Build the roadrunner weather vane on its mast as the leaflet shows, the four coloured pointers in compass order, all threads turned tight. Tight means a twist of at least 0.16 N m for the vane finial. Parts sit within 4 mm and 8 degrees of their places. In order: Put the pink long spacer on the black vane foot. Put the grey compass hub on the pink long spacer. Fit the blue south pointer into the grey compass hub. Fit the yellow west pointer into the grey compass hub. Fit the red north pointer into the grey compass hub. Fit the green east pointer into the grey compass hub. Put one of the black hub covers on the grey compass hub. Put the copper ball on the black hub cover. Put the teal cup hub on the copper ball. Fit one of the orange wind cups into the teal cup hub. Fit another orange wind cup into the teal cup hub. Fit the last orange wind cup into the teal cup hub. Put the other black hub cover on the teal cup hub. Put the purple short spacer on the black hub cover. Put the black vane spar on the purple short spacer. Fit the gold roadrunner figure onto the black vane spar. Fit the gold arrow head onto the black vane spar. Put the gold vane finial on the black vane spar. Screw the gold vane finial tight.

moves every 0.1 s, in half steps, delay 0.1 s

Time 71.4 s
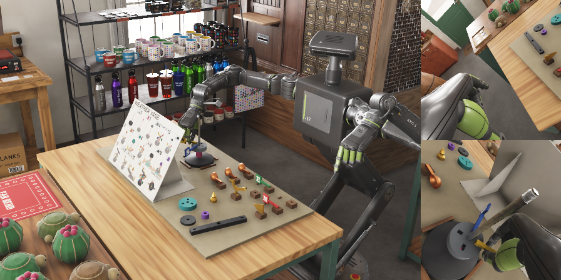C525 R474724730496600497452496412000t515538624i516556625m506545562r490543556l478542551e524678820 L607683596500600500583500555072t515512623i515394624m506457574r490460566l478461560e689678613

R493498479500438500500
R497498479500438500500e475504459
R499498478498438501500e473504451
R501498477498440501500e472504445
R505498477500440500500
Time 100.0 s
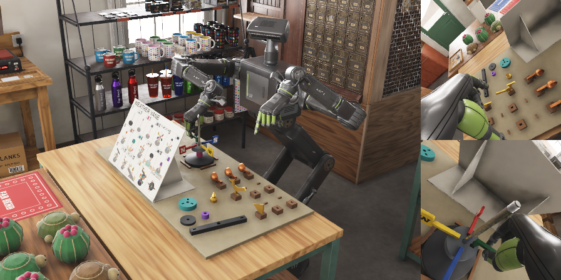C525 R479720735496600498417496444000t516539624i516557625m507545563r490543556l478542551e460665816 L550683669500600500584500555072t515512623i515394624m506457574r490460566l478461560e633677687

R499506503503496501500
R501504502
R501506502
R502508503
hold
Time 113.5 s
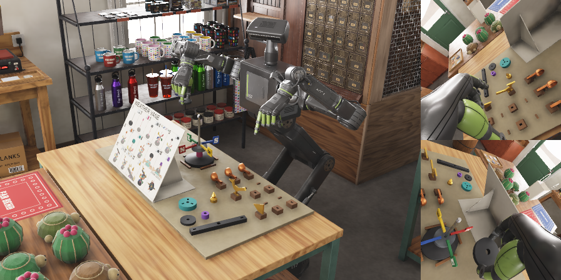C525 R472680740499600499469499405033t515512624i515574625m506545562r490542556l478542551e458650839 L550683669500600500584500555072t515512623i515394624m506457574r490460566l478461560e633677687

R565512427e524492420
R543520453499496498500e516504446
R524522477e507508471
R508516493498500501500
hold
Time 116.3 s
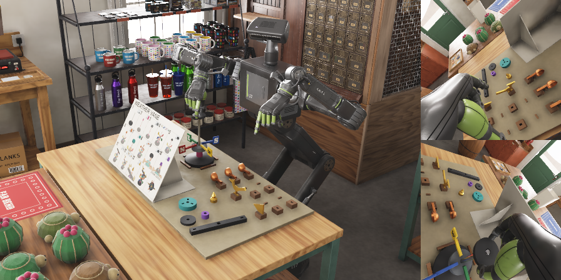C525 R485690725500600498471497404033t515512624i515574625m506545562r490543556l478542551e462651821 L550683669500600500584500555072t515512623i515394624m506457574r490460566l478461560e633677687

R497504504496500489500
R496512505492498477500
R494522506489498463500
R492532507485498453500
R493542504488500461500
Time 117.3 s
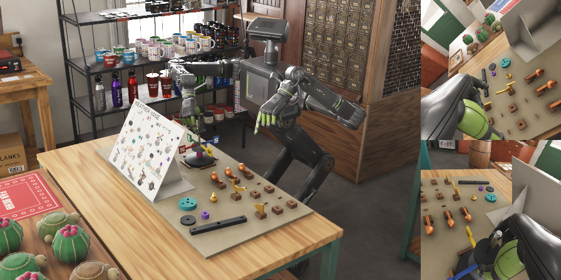C525 R485710725536592487472497404033t515512624i515574625m506545562r490543556l478542551e455673829 L551683669500600500584500555072t515512623i515394624m506457574r490460566l478461560e633677687

R502556503
R502540503t501511499i502490498
R501520502t500505500i500496500
Rt500499500i500501500
Rt500497500i500503500
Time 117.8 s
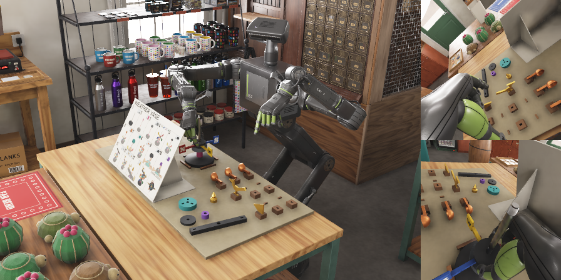C525 R485721725536592486471497404033t515512624i515575625m506545562r490543556l478542551e455680830 L550683669500600500584500555072t515512623i515394624m506457574r490460566l478461560e633677687

Rt500495500i500504500
Rt500489500i500514500m500499504r500498503l500499503
Rt500494500i500512500m500498507r500497504
Rt500498500m500498507r500498506l501498506
Rt500502500m500499507r500500504
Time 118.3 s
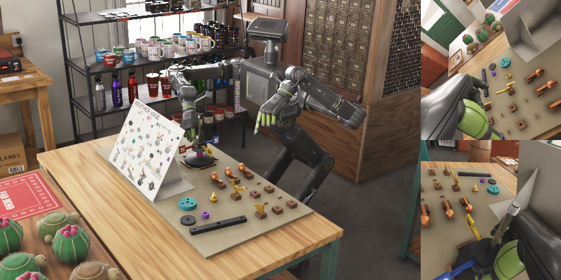C525 R485721724536592487471497404048t515502625i515588625m506544568r490540559l478540554e455681829 L550683669500600500584500555072t515512623i515394624m506457574r490460566l478461560e633677687

Rm500500505r500500503l500500503
Rr500500502l500500502
Rr500500502
Rr500500502
Rt500502500i500498500r500500502l501500501
R496486505t500503500i500495500r500500501
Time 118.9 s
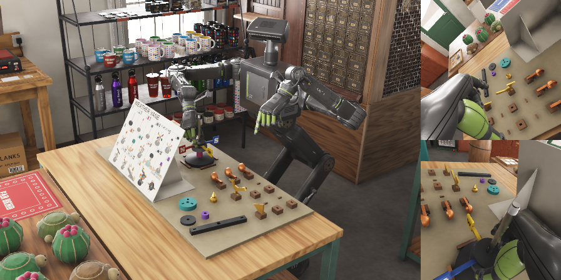C525 R485721725536592486471497404047t515504625i515589625m506543574r490540565l478539558e455680829 L550683669500600500584500555072t515512623i515394624m506457574r490460566l478461560e633677687

R490470508t500501500i500498500r500500501
R488460516t500501500e498474513
R485460527
R475470553500502500500
R462480583502504499500
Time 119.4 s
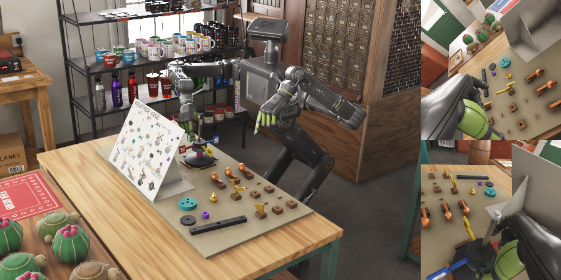C525 R481714729535593486471497404043t515506625i515587625m506543574r490540566l479539559e454676833 L551683669500600500584500555072t515512623i515394624m506457574r490460566l478461560e633677687

R454490606502506499500
R449496613502506499500
R447498614502506499500e511502615
R444498613502506499500e520500610
R439502607502506499500e526506600
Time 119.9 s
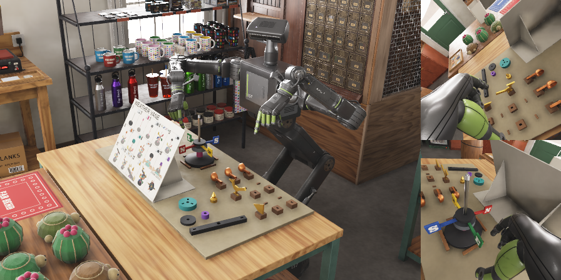C525 R468712757535593485465498406043t515506625i515587625m506543574r490540566l479539559e454677860 L550683670500600500584500555072t515512623i515394624m506457574r490460566l478461560e633677687

R430508601502506499500e529510589
R413518583502506499500
R399526556502506499500
R392536519502506499500
R390542488
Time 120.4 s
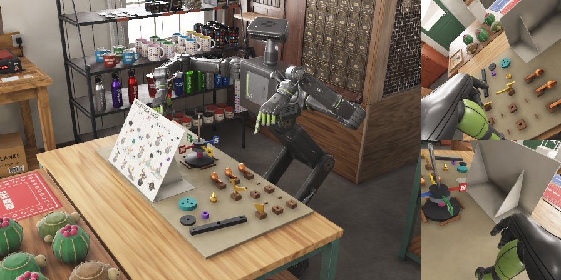C525 R444717778534592484460499409043t515506625i515587625m506543574r490540566l479539559e460680880 L551683670500600500584500555072t515512623i515394624m506457574r490460566l478461560e633677687

R397546459503504501500
R405544441501504502500e474518407
R422538438501504502500e480514406
R439530447e487514416
R455522461e492508431
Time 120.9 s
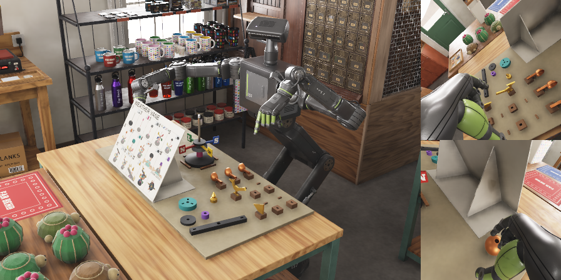C525 R419728765535592484457500410043t515506625i515587625m506543574r490540566l479539559e454685861 L550683669500600500584500555072t515512623i515394624m506457574r490460566l478461560e633677687

R472512474e497506454
R486502487
hold
hold
hold
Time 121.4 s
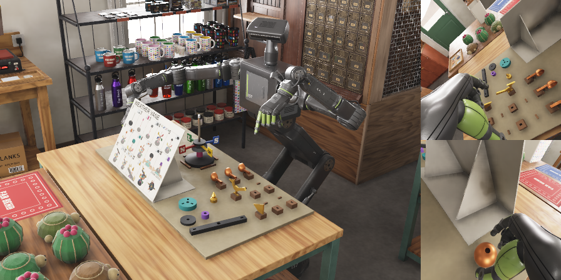C525 R414731760534593484456500410043t515506625i515587625m506543574r490540566l479539559e453687850 L550683669500600500584500555072t515512623i515394624m506457574r490460566l478461560e633677687

R501514502498502501500
R502528503t500504500i500495500
R502532503497500499500
R502526503i500495500
R501516502t500503500i500495500
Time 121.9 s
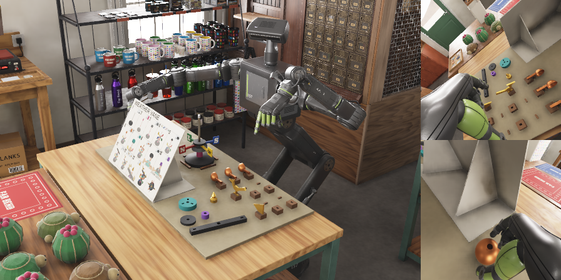C525 R414737760534592482456499410038t515510625i515582625m506543574r490540566l479539559e454690850 L550683669500600500584500555072t515512623i515394624m506457574r490460566l478461560e633677687

Rt500503500i500495500
Rt500503500i500495500
Rt500504500i500495500
Ri500495500
Rt501500500i500499500
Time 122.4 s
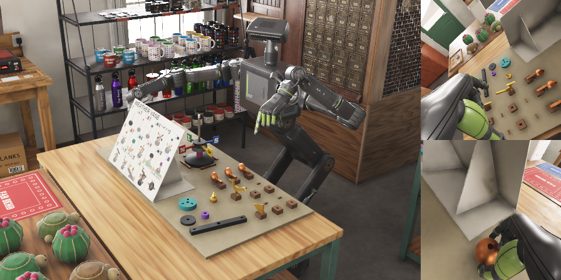C525 R414738760534592482456499410032t514513625i515577625m506543574r490540566l479539559e454691850 L550683669500600500584500555072t515512623i515394624m506457574r490460566l478461560e633677687

Rt501508499i501492499m500500499r500500499l500500499
Rt501516498i502485497m500500497r500500497l500500497
Rt501521497i502480496
Ri502481496m500500497r500500497
Rt501521496i502479495m500500497r500500497l501501498
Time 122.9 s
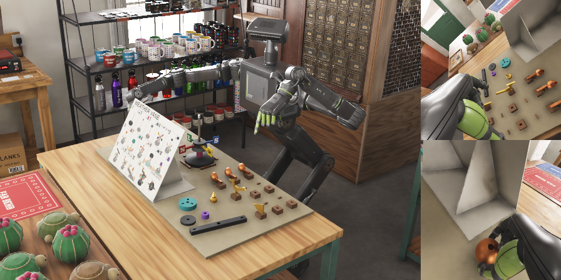C525 R414738760534592482456499410029t515515624i515574625m506543571r490540563l479539557e454691850 L550683669500600500584500555072t515512623i515394624m506457574r490460566l478461560e633677687

R502494503m500500497l501501498
R502482503t502521496m500500497r500500497l501501498
R501468502m500500497l500500498
R500464500m500500497r500501497l500500498
R501468502
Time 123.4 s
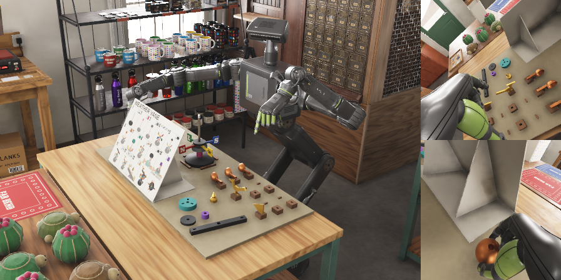C525 R414734760534592482456499410028t515515624i514574625m506543566r490540559l479540553e454690851 L550683669500600500584500555072t515512623i515394624m506457574r490460566l478461560e633677687

Rm500501498r500501498l500501498
R501492502
hold
Rt501521496m500501499r500501499l500501499
hold
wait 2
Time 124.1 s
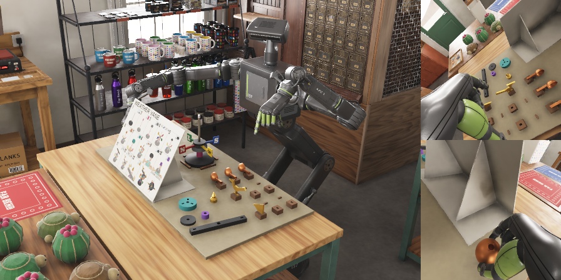C525 R414731760534592482456499410029t514515624i514574625m506545563r490542556l478542551e453688851 L550683669500600500584500555072t515512623i515394624m506457574r490460566l478461560e633677687

hold
hold
R516490512
R531478526
R550462545500502500500e507474574
R570450560500502500500
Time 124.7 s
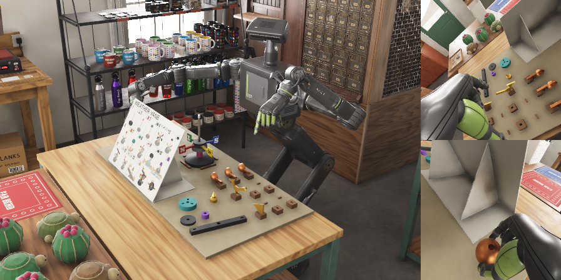C525 R418728764534592482456499410029t514515624i514574625m506545563r490542556l478542551e454687856 L550683669500600500584500555072t515512623i515394624m506457574r490460566l478461560e633677687

R584442568
R589438569500502500500
R591436561
R595434552
R599430539501502497500e529470552
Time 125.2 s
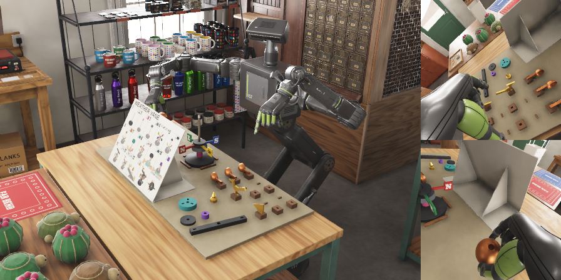C525 R441713781532593481454498411029t514515624i514574625m506545563r490542556l478542551e460680881 L550683670500600500584500555072t515512623i515394624m506457574r490460566l478461560e633677687

R601428526
R604424506502502499500
R602428487502502499500
R594430459502502499500
R584434437502504499500
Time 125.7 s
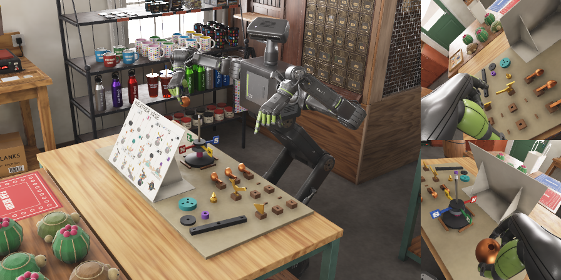C525 R469695783532593482452499412029t514515624i514574625m506545563r490542556l478542551e465673888 L551683670500600500584500555072t515512623i515394624m506457574r490460566l478461560e633677687

R569446414e463446401
R553456397500502500500e470442384
R535468387500502500500
R523478382499504498500
R513486379
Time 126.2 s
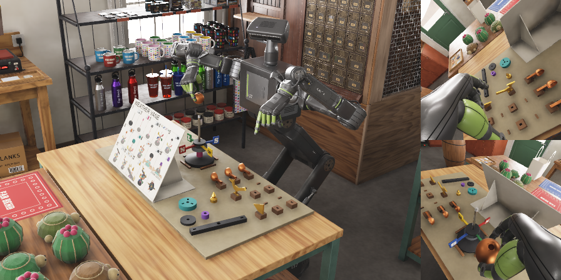C525 R484683757532593482450501413029t514515624i514574625m506545563r490542556l478542551e456659861 L551683669500600500584500555072t515512623i515394624m506457574r490460566l478461560e633677687

R503492382500502500500
R496496399e512484402
R495498416498502501500
R494498444
R495500466
